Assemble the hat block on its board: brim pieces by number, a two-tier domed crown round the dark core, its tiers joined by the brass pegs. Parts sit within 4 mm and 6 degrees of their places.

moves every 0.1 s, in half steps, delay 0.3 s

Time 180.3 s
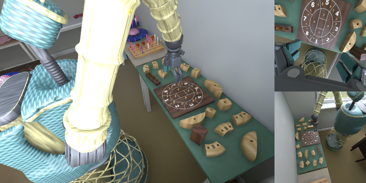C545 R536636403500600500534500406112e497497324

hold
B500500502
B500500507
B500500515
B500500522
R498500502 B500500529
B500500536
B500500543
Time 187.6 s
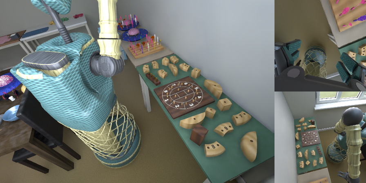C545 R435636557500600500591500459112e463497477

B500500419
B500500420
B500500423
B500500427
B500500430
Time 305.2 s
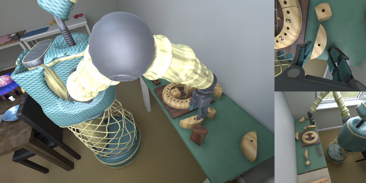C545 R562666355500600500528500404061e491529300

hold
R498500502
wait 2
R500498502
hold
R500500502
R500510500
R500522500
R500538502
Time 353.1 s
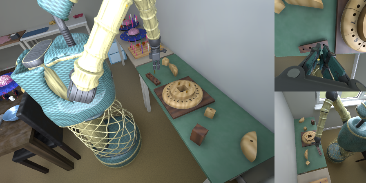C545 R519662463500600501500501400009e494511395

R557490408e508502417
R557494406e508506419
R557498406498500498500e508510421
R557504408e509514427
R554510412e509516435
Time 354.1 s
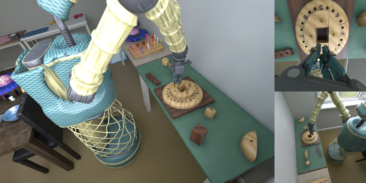C545 R548660415500600501500501400009e501514349

R500504500
hold
hold
hold
hold
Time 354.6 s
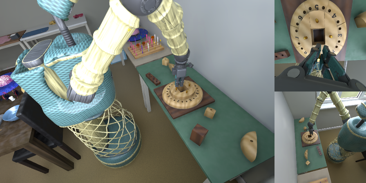C545 R549663413500600500500500400009e503516348

R496506500
R496514500
R496516500
R498516500
R500522500
R500526500
R500532500
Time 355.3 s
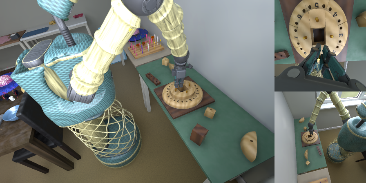C545 R549666413500600500500500400009e504516350

R500536500e517518513
R500534500e517518513
R500532500
R500528500
R500524502
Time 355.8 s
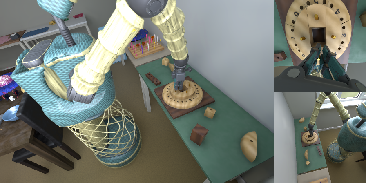C545 R549672413500600500500500400009e507519353

R500516500
hold
hold
R500506500500500500517
R500500500
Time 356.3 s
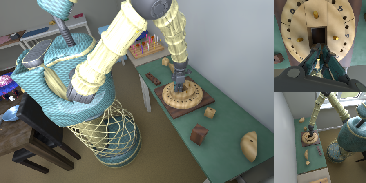C545 R549676413500600500500500400009e509521355

hold
hold
hold
hold
hold
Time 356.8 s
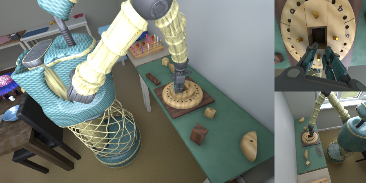C545 R549676413499600500500500400026e509522355

R500484502
R500466500
R502442496500498498500e471476464
R511424489500494500540
R536432465500480500540
R558458442500466500540
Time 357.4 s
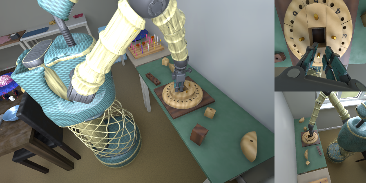C545 R549671413500600500500500400026e507520353

R573486430500458500535e511544407
R575504426498456500500e522558414
R575516426498456500500
R573524428500458500500
R571532431500458498500
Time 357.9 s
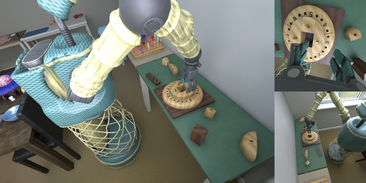C545 R562659400500600500528500404077e503521332

R571538431500458498500e523562452
R567542435498460498500e525566458
R560544441498464498500
R545538457500474498500
R528530474500484498500
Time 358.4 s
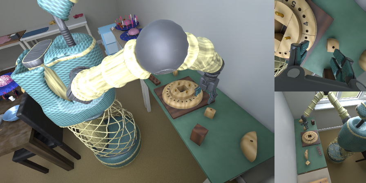C545 R582667380499600501564501423077e510539314

R513520489498490498500
R506510498
R500504500500500500500
R498502500
hold
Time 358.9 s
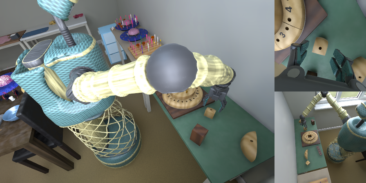C545 R592676371500600500577500437077e514550309

hold
hold
hold
R500508502
R500520504
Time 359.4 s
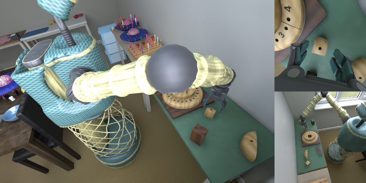C545 R592676371500600500577500436077e515551309

R500534506
R500542506e517524507
R500546504e516526505
R500542500e514522505
R500530502
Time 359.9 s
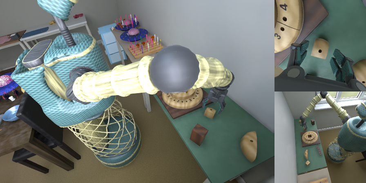C545 R592682372500600500577500436077e516552311

R498520502
R498508500
hold
R500500500
R500500502500498500467
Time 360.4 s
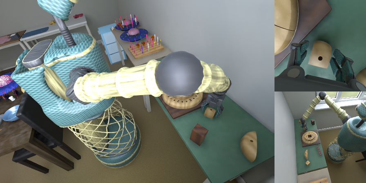C545 R592691372500600500577500436077e520558312

hold
hold
hold
hold
hold
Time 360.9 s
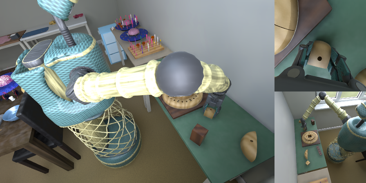C545 R592691372500600500578500437052e520558312

R498484502500502500500
R496466506
R490442523500506500500
R483426543500512500500e483454515
R477422562498518500500e484448527
R472428576500522500500e489448541
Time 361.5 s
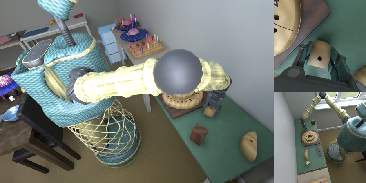C545 R591686373500600500577500436052e519556312

R470438584500526500500e492448553
R466446589500528502500e494450559
R465454593500528502500e495454565
R465460595500528500500e495458569
R463472597500528500500
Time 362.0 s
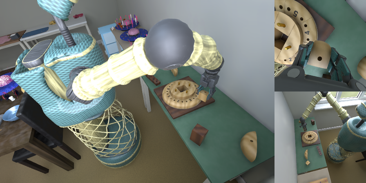C545 R585669390501600500564500423052e515541321

R465482595502528500500
R471500574502522500500
R480512550502514502500
R490516525502508502500
R497514510e509508507
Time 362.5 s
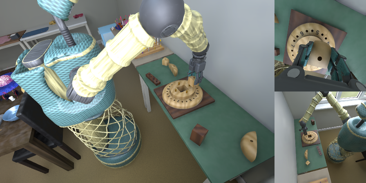C545 R574659418501600500539499408052e514530342

R498508502e506506500
Re502504500
R500500500
hold
hold
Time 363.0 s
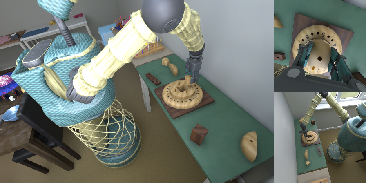C545 R572663423500600500534500406052e515530349

hold
R500508502
R500516504
R502522504
R502522502
R500522500
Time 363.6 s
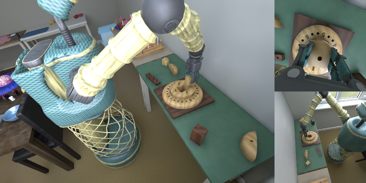C545 R572664423500600500534500406052e516530349

R500530500e512514503
R500530500e512516501
R500526500e510514503
R500516500e506508504
Re504506504
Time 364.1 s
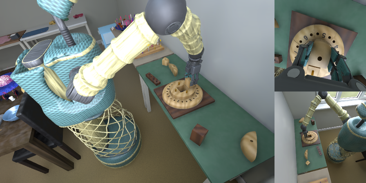C545 R573669423500600500534500406052e518532351

hold
hold
R500506500
R500500500500500500516
hold
hold
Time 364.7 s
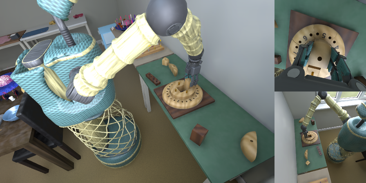C545 R573670423500600500534500406052e519533352

R500498502
hold
hold
hold
R500484500
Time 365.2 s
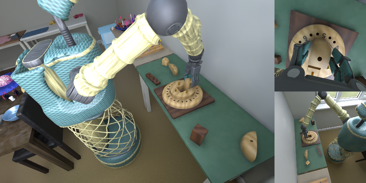C545 R573670423500600500534500406069e519533352

R500466500e487486487
R498438500e476474478
R497418508500496500508e470468478
R489422541500476500500e482478497
R480446576500456500500e499494520
R477472598498444500500e515510539
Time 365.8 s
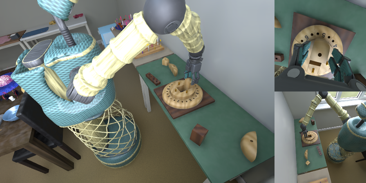C545 R573663423500600500534500406069e516530349

R474492606498440500500e526522550
R472504606500440500500e528528554
R472508604502440500500e528530556
R472512604502438500500e529536560
R474516606502438500500e529538564
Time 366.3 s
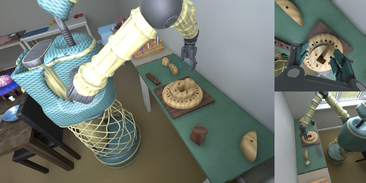C545 R568650443500600499569499427077e516529356

R474520604500440500500e527542566
R474520602500440500500e525544568
R472524602502440500500e523548570
R474526602502440500500e519550573
R474530602502442500500e516552575
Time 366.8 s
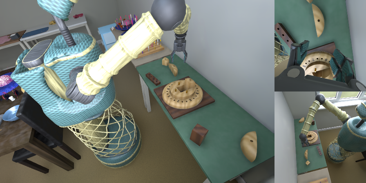C545 R561653469500600500596500472077e524539373

R474530602502442500500e514554577
R473532598500442500500e510556577
R475536598502442498500e506560578
R475542596502444498500e502562578
R476544588502448500500e498558574
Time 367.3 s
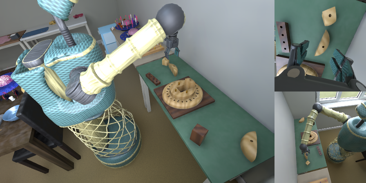C545 R553661501499600500594501535077e529553395

R481542570502460500500e496552560
R487536547502474498500e497540540
R496524522502486498500
R499514508500494500500
R500506502500498500500
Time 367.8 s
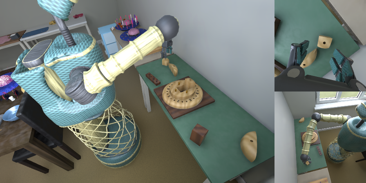C545 R546672525499600500565501576077e529570415

R500504500
hold
hold
hold
R498510500
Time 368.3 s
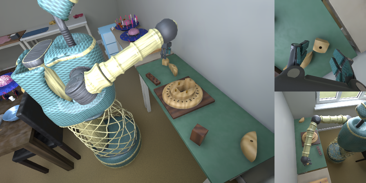C545 R545676529500600500560500580077e528574419

R496520500
R496534500
R498544502
R498546502e505528508
R500542500e506528504
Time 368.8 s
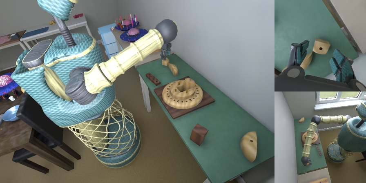C545 R545679529500600500560500580077e528574419

R500532498
R500520500
hold
R500502500
R500500498500500500467
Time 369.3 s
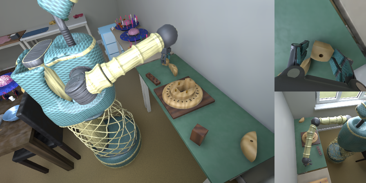C545 R545690529500600500560500580077e529581421

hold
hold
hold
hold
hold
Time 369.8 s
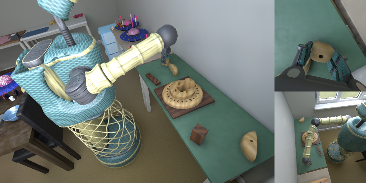C545 R545691529500600500560500580052e529582422

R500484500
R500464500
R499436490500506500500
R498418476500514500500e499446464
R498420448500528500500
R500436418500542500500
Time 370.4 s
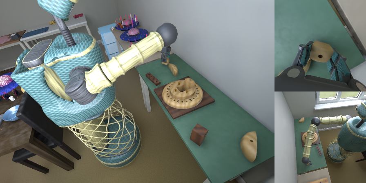C545 R545686528500600500560500580053e529579421

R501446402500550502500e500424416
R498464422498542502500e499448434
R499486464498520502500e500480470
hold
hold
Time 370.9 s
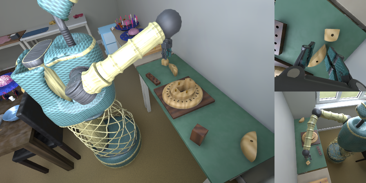C545 R545667510501600501584499555044e529560404

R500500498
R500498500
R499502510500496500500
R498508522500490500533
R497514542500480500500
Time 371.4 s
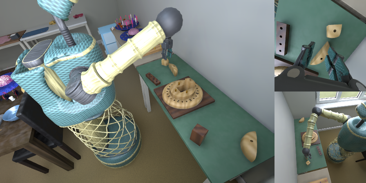C545 R545666507500600500586500551044e529557400

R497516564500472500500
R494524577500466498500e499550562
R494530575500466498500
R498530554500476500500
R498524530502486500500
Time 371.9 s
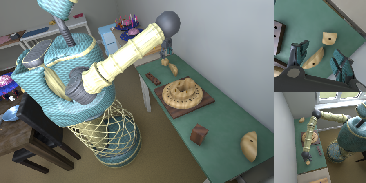C545 R544669519500600500576500565077e528562408

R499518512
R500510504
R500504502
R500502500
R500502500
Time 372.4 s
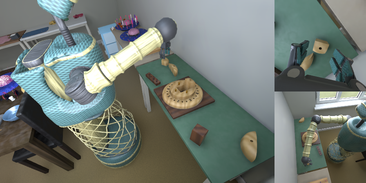C545 R543676529500600500564500577077e528572419

R500500500
hold
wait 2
R500508498
R500520498500498500500
R502532498
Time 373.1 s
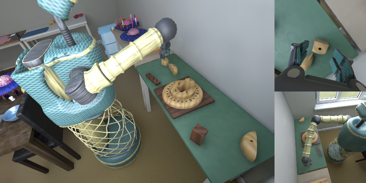C545 R543677529500600500564500577077e528573420

R502542496e506526504
R500546496e506528504
R500542498e504526506
R500530502e502518504
R500520500e500510506
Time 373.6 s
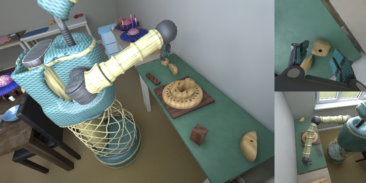C545 R544683529500600500564500577077e529576420

Re500504502
hold
hold
R500500500500500500467
hold
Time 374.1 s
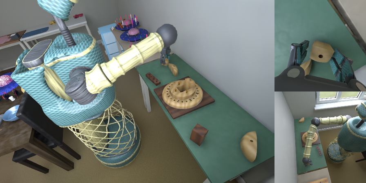C545 R544691529500600500564500577077e529581422

hold
hold
hold
hold
hold
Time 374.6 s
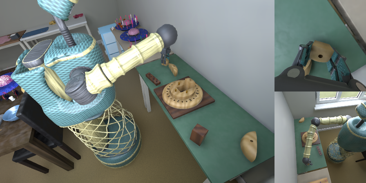C545 R544691528500600500564500577052e529581421

hold
R498498502
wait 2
R500500500
hold
R500498500
R500484500
R500466498
R499438490500504500500e499460480
R498418476500512500500e499446466
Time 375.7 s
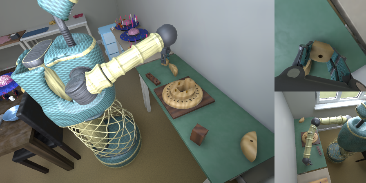C545 R544691529500600500564500577052e529581422

R500420446500528500500e500430444
R500438418498542500500e501426426
R501450402500550502500e500426418
R500460396500554502500e496430414
R500468394498556502500e492434416
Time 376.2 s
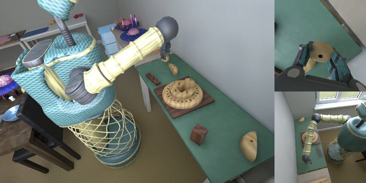C545 R544676525500600501569499572052e529568414

R500474392498556502500e488438417
R502476392498556502500e482438419
R502480390498558502500e478442421
R500482390498558500500e474444422
R500484390498558500500e470448424
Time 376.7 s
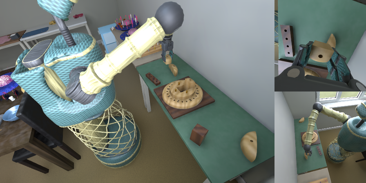C545 R544664494500600501597499526052e527548390

R502486388498558502500e468450426
R502488390498558502500e467452428
R502492390498558500500e463454431
R502494388498558500500e459458433
R500496388500558500500e459462435
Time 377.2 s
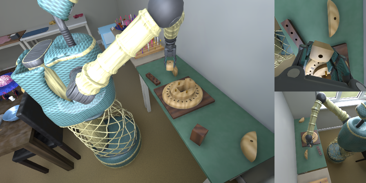C545 R544659464500600500596500471052e520533368

R500500390500558500500e460464441
R502504392498556500500e460468447
R502510396498554502500
R502516416498544502500
R500518440498532500500
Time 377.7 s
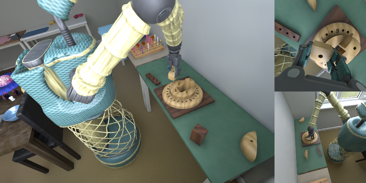C545 R544658436500600501570500429052e509522349

R500516468498518500500
R501512488
R502508496498502500500
hold
R498500502
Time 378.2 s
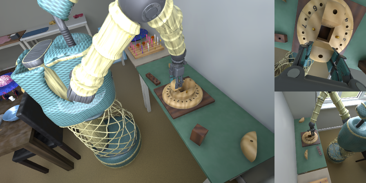C545 R544662413500600501535501406052e503518341

hold
R500500500
hold
R500500500500498498500
R500500502502496496500
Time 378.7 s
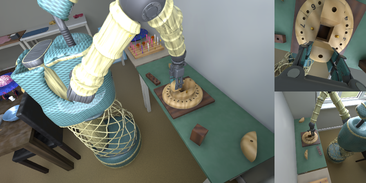C545 R544663413500600500534500406052e503518342

R500498504504494494500e496498494
R500500504503492492500
R500502502503492492500
R500500504504494494500
R500498502502496496500
